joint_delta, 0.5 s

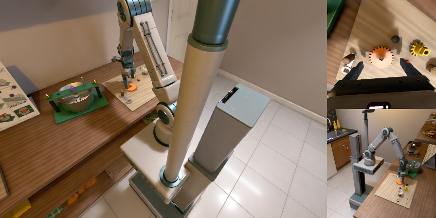R joints 4 33 -12 110 10 38 -55, 525 -114 63, 0 -1 -100, 54 -84 1, 107. Torso joints 509. Base. Camera -166 336 678, 43 -52 -74, -72 -69 6

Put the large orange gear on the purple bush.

R515539516507512454488500
